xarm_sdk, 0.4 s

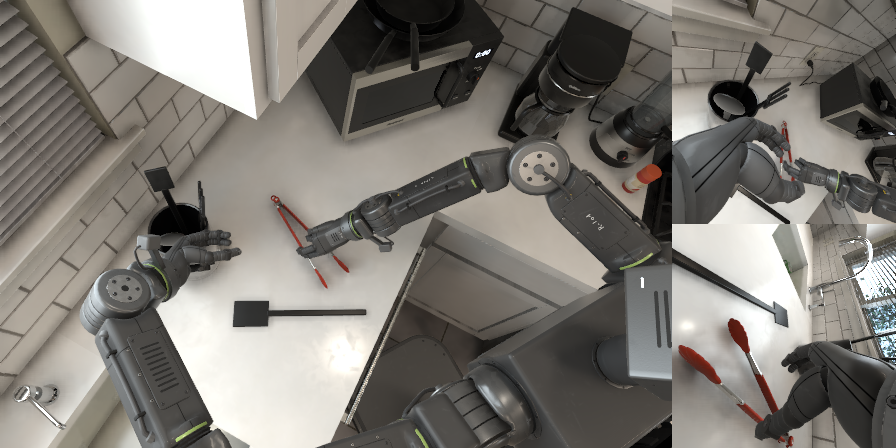R 501 216 71, 48 9 -87, -18 98 0, 73, tips 13 -4 105, 20 82 105, 5 83 106, -9 34 56, -18 32 50. L 478 409 312, -14 -94 -31, -78 -9 62, 40, tips 13 -13 104, 20 -66 105, 5 -66 105, -9 -34 56, -18 -32 50. Camera 205 422 965, 32 -27 -91, -46 -88 10
right.set_servo_cartesian([500.5, 216.1, 71.3, 179.9, 29.2, -169.7])
right.set_gripper_position(775)
right.move_thumb(12.7, -3.6, 104.6)
right.move_index(19.7, 82.3, 105.1)
right.move_middle(5.1, 82.6, 105.5)
right.move_ring(-8.5, 33.9, 55.9)
right.move_little(-18.0, 32.3, 49.9)
left.set_servo_cartesian([478.0, 409.2, 311.7, 116.8, -45.7, -28.3])
left.set_gripper_position(423)
left.move_thumb(12.8, -12.9, 104.5)
left.move_index(19.9, -65.8, 105.2)
left.move_middle(5.5, -65.6, 105.3)
left.move_ring(-8.5, -33.6, 55.6)
left.move_little(-18.1, -32.4, 49.9)

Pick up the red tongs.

right.set_servo_cartesian([505.2, 216.9, 59.9, 180.0, 29.2, -169.6])
right.set_gripper_position(778)
right.move_thumb(12.8, -3.9, 104.6)
right.move_index(19.7, 83.0, 105.8)
right.move_middle(5.2, 82.0, 105.3)
right.move_ring(-8.6, 34.0, 56.1)
right.move_little(-17.8, 32.2, 49.8)
left.set_servo_cartesian([478.0, 409.4, 311.8, 116.8, -45.7, -28.3])
left.set_gripper_position(425)
left.move_thumb(12.8, -12.8, 104.5)
left.move_index(19.8, -65.8, 105.2)
left.move_middle(5.5, -65.4, 105.2)
left.move_ring(-8.6, -33.6, 55.2)
left.move_little(-17.4, -32.5, 49.2)
